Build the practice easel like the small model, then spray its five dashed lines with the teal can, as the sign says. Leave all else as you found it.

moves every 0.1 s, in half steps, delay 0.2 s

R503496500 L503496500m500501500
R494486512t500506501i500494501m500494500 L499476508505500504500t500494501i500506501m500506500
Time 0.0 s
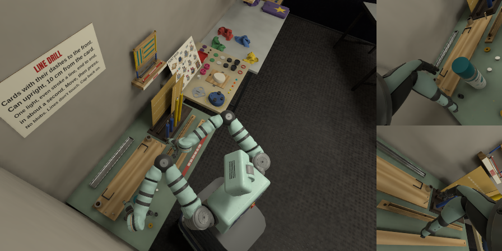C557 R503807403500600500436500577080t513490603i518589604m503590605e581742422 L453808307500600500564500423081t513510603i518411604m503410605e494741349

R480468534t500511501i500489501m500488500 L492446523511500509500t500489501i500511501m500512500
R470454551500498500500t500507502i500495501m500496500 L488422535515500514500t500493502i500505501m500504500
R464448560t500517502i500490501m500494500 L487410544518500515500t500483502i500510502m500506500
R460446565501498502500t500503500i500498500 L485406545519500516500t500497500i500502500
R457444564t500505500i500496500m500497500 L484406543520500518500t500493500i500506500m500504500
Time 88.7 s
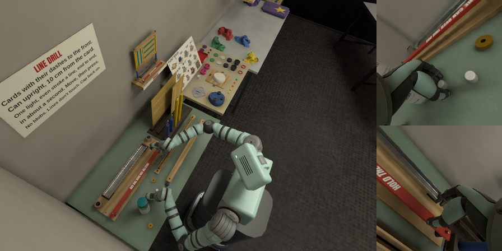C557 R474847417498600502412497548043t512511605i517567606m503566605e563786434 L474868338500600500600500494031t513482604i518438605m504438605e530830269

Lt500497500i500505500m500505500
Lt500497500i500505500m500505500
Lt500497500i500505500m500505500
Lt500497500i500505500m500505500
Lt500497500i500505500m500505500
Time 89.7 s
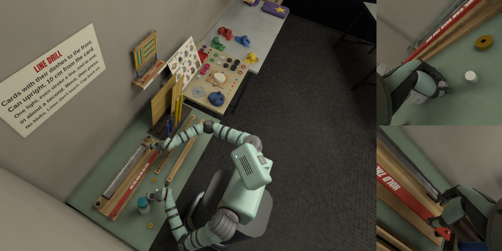C557 R474847417498600502412497548043t512511605i517567606m503566605e563786434 L474868338500600500600500494013t513477605i518450606m504452606e530830269

hold
Lt500492498m500501499
Lt501492498i499506498m500503499
hold
hold
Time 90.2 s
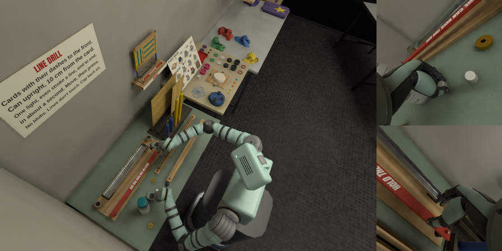C557 R474847417498600502412497548043t512511605i517567606m503566605e563786434 L474868338500600500600500494011t512475604i518451605m503451605e530830269

hold
hold
L500498500
hold
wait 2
R528488490t501506500i500495500m501495500 L502474499
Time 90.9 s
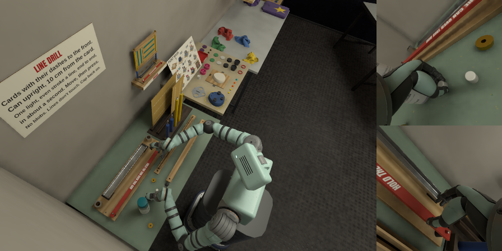C557 R474847417498600502412497548043t512511605i517567606m503566605e563786434 L473868338500600500600500494011t513475604i518451605m503451605e530830269

R553480478 L501448502e491494504
R570474468500502497500t500502500i500498500m500498500 L499430508502504503500e483492507
R583472459500504497500t500506499i500496499m500498499 L493420517505506507500e479490512
R584474446t500501500i501498500m500499500 L485414528509512509500
R576478434500502497500t500505499i500496499m500498499 L476412536512516511500
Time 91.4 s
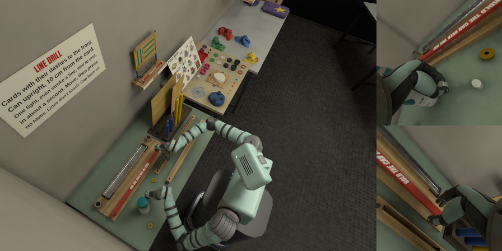C557 R486843411498600502413497549035t513516605i517563606m504563605e568786439 L473857339498600501600502492011t513475604i518451605m503451605e528829270

R565488423500504497500t500499500i501500500m500499500 L471410532514514512500
R551496413i500501500 L468406525511512512500e459472514
R536504404500502500500m500501500 L467404509507508507500e456468514
R520510400501502502500 L464404494505504504500e459466514
R508514399500500503500 L462406485504500502500e460466513
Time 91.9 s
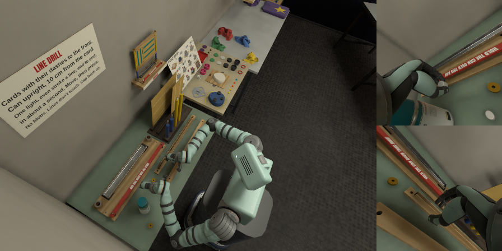C557 R503840391498600503414497551031t513518604i518561605m504561605e569788440 L465832348489599512597513481011t513475604i518451605m503451605e519823274

R494516401 L462408478502498499500e460462513
R482520405 L462408470500496497500
R470520409498498501500e464508413 L463410468500496497500
R450520425497496500500e467498418 L463412465498494497500
R429520444496496498500e472492422 L462410463497492495500
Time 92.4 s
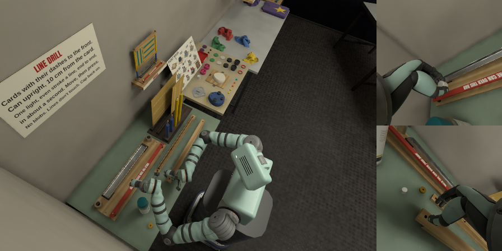C557 R501845364497600503414496551032t513517604i518562605m504562605e559795419 L454807342490598514598512482011t513475604i518451605m503451605e508813278

R424524465496494498500e478490430 L462412463497494495500
R432530479496494498500e481482438 L464412462497494495500
R456536489e487484453 L464414459495494496500
R480536499e497498471 L463414458495496496500
R495520503 L463414458491498494500
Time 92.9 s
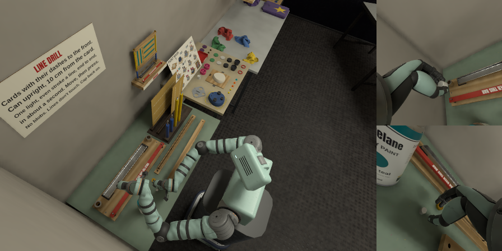C557 R484854352501600501412501548032t513517604i518562605m504562605e551793398 L442784331495599511599507488011t513475604i518451605m503451605e497798281

R502504503 L464418459489498495500e475408486
L472434463488500496500t502491497i499508497e483422483
L481452469489502498500t502489497m500504498
L491474484493502500500t502491497m500503498
L499488496t501493498i500506498m500502499
